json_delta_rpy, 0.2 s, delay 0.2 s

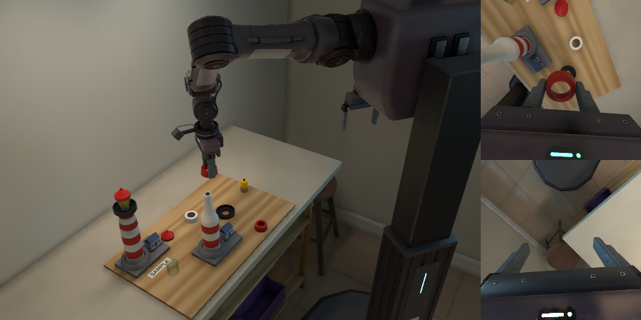R 369 -69 214, 0 0 -100, 0 100 0, 110. L 251 504 228, 0 0 -100, 100 3 0, 50. Base. Camera -857 731 1021, 79 -23 -56, -30 -95 -2

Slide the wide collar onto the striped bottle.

{"left": {"position": {"x": -38.9, "y": 10.2, "z": 18.4}, "grip": 0.42}}
